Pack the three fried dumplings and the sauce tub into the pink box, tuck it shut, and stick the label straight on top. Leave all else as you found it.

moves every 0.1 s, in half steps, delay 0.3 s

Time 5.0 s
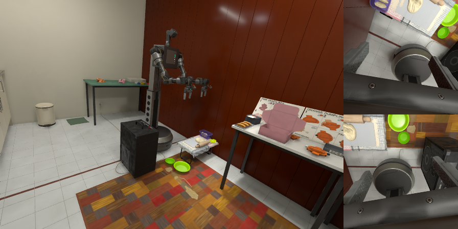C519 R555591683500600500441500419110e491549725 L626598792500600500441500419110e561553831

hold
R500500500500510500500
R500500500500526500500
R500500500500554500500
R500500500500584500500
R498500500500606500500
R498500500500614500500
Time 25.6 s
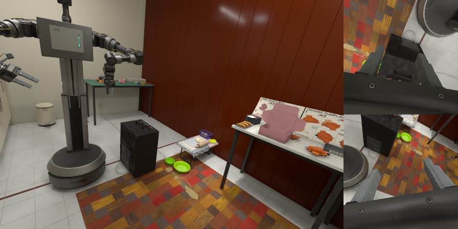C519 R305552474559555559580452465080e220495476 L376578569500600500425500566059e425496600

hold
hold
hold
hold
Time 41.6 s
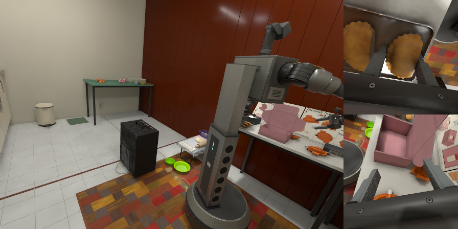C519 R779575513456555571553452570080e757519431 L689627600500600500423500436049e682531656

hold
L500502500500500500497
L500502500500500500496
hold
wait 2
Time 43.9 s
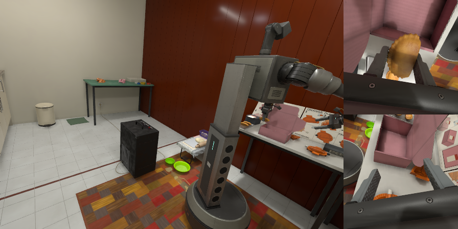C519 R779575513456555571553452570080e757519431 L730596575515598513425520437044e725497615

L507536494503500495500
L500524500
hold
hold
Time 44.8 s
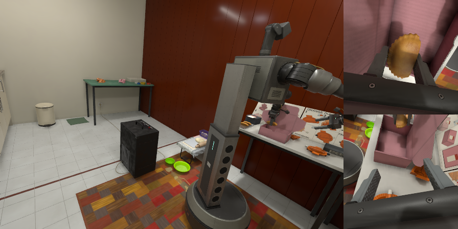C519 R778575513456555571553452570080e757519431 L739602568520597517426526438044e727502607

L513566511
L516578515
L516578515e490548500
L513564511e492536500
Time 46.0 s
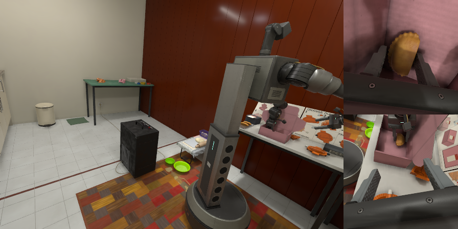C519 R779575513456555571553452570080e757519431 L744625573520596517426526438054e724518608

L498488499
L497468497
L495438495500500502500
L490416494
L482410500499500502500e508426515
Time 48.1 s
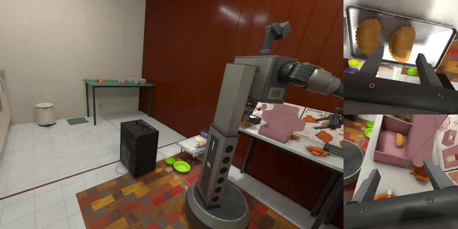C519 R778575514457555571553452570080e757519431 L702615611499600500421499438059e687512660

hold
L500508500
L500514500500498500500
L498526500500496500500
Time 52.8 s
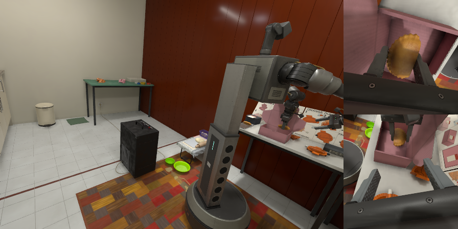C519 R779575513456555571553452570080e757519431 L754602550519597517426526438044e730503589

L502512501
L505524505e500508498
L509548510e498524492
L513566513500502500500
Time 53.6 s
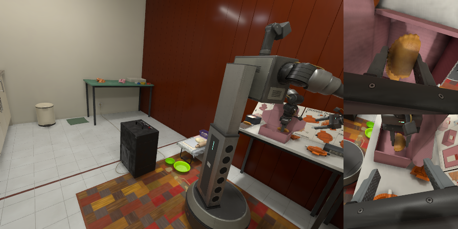C519 R778575513457555571553452570080e757519431 L756610552520597517426526438044e729508588

L505524503e494524501
L500516502500500498510e495520505
Le497512507
L500504500500500500500
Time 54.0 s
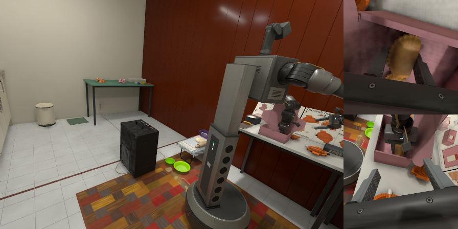C519 R779575513457555571553452570080e757519431 L759624555520597517426526438044e727519587

hold
hold
hold
L500488500
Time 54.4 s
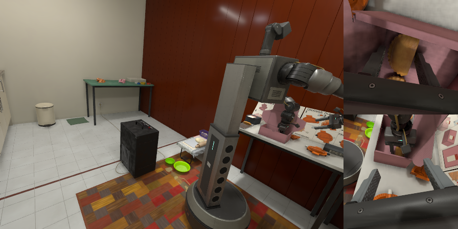C519 R779575513456555571553452570080e757519431 L759625555520596517426526438054e726521588

L498472499
L495446495
L492426494
L487416499
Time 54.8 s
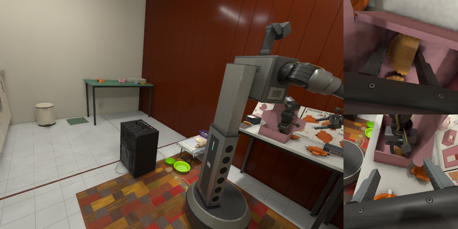C519 R779575513456555571553452570080e757519431 L759623555520597517426526438054e727520588

L479420507e509434529
L461442528497500503500e503446547
L442468551495498505505e498446560
L426490569496498507500e490464578
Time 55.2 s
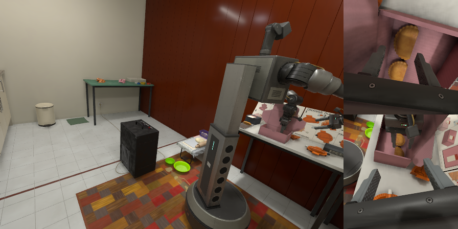C519 R779575513456555571553452570080e757519431 L756606554520596517426526438054e729508592

L420498579496500509500e482478589
L417502582494500510500e473490595
L416502580494500508500e468492598
L416502578494500508500
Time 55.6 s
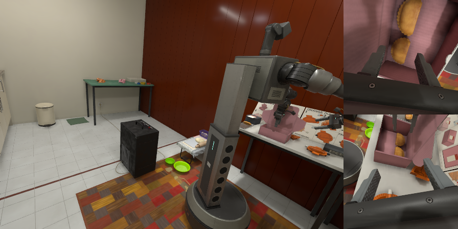C519 R779575513456555571553452570080e757519431 L743601566517598514425521437059e727501607

L416502580494500510500
L416500580496500509500
L418502579496500507500
L424504580494500508500
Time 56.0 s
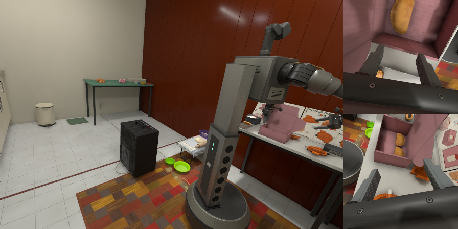C519 R779575513456555571553452570080e757519431 L726601582512599509424515436059e719501627

L435506581494500508500e420494595
L463512585494500508500
L494520588496500507500
L522530591496498507500
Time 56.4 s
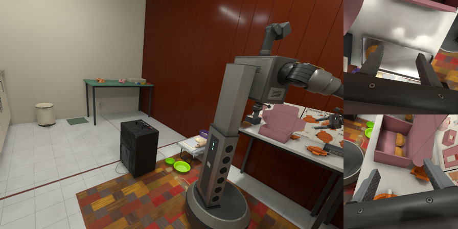C519 R779575513456555571553452570080e757519431 L712601596507600505424509436059e709501642

L538534590496500507500
L535546570495500505500
L523554544
L511550520
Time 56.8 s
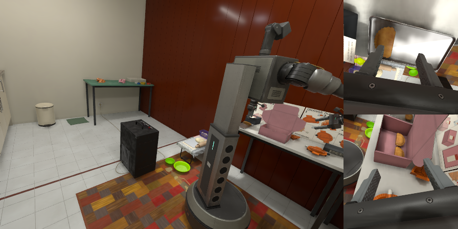C519 R778575514457555571553452570080e757519431 L711605614502600502424503435059e692501658

L504536507e505514495
L500520500
L500508498500500500500
hold
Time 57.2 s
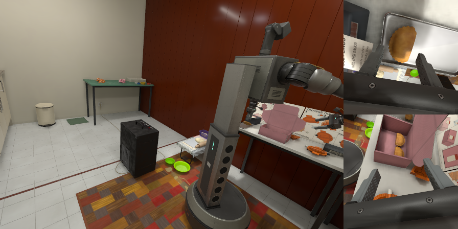C519 R779575514457555571553452570080e757519431 L715615623500600500424500435059e687507660

hold
L500506500
L500514500
L500526498e496522499
L500534498e491536498
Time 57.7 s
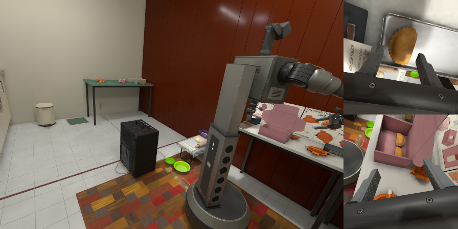C519 R778575513456555571553452570080e757519431 L715616622500600500424500435059e688507660

L498540500
L499538502500500500497
L500530500500500500496
L500518498
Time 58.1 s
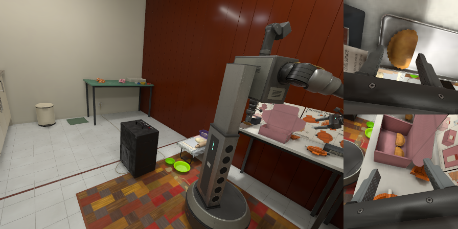C519 R779575513457555571553452570080e757519431 L715621622500600500424500435059e687513659

L500510498500500500497
hold
L500502500500500500497
hold
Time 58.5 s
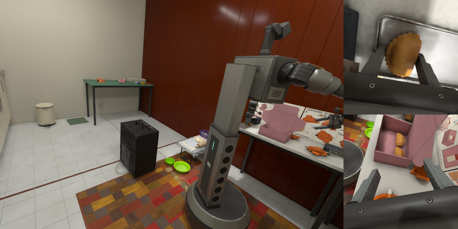C519 R779575513456555571553452570080e757519431 L715626622500600500424500435052e687516658

L500502500500500500497
hold
hold
hold
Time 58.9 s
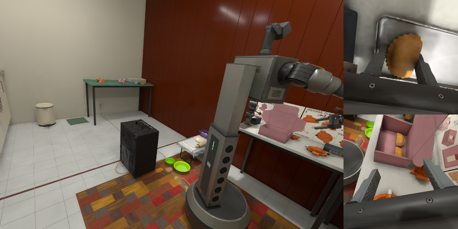C519 R778575514456555571553452570080e757519431 L715627622500600500424500435049e687516658

L500502500500500498497
L500502500500502498496
hold
hold
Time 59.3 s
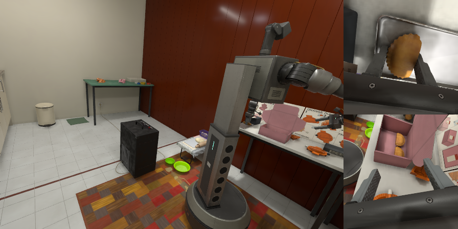C519 R779575513456555571553452570080e757519431 L715627622500600500424500435046e687516658

hold
L500490500
L500476500
L496452493
L489436480
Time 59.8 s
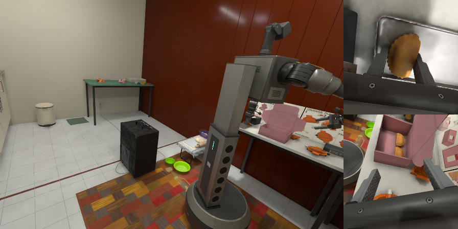C519 R779575513456555571553452570080e757519431 L715626622500600500423500436044e687516659

L479428456
L468434434500498502500e526464490
L464438418e546468470
L471446412e560474457
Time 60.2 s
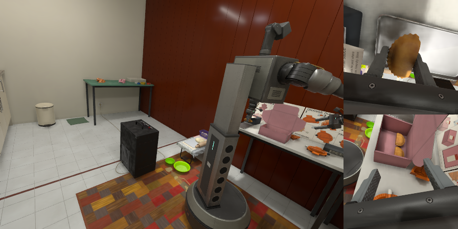C519 R778575514456555571553452570080e757519431 L714616620501600500423500436044e686511660

L493460409e571482444
L519474407e581488425
L544490407e582492415
L560498406
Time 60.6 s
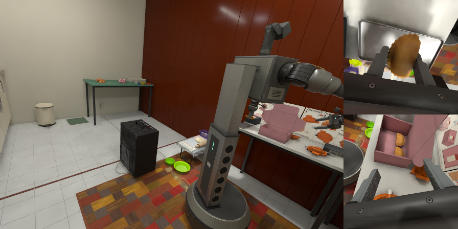C519 R778575513456555571553452570080e757519431 L708603603500600500424500435044e694505656

L566502406
L568504406
L567504408
L566504406
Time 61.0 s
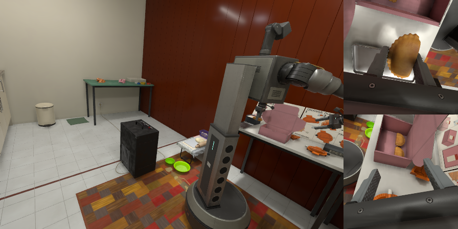C519 R779575513456555571553452570080e757519431 L719601582500600500424500435044e713504635

L566502404500500500500e544494399
L566502406
L565502410
L560504416
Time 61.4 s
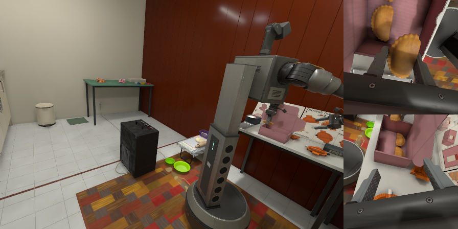C519 R778575514457555571553452570080e757519431 L733602563499600500424499435044e724505616

L545502438
L530502460
L512502483
hold
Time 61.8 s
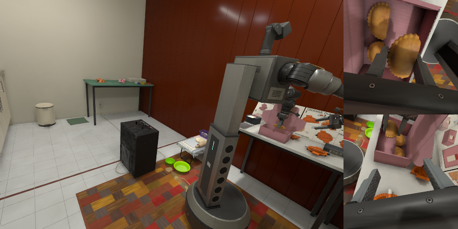C519 R779575513456555571553452570080e757519431 L745602547499600500424499435044e728506598

hold
L500502502
hold
L500508500
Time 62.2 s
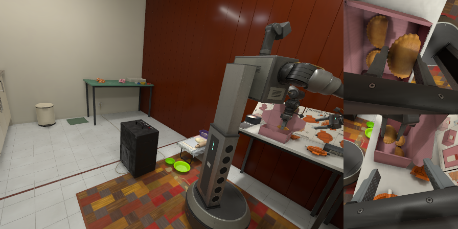C519 R779575513456555571553452570080e757519431 L747602544499600500424500435044e729506595

L500518500
L500538500
L500562502
L500580502e492548485
L500588500500500498500e490552484
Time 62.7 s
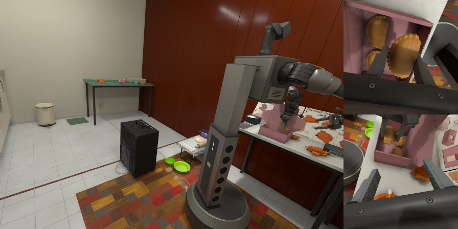C519 R779575513456555571553452570080e757519431 L747603544499600500424500435044e729507595

L500578500e490546484
L500558500
L500536500
L500522498
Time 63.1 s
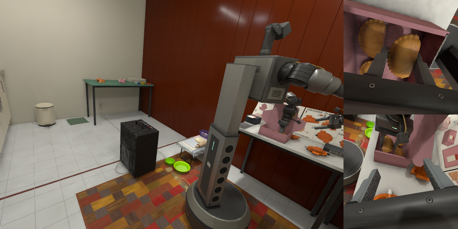C519 R779575513456555571553452570080e757519431 L747620544500600500424500435044e727519591

L500512500500500500507
hold
hold
hold
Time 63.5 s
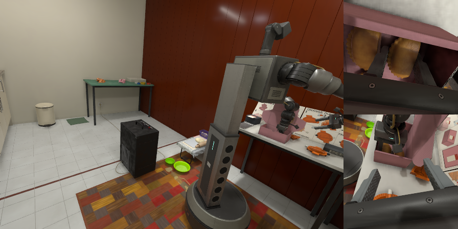C519 R779575513457555571553452570080e757519431 L747626544500600500424500435044e726523590

hold
hold
L498488500
L498470500
L500440500
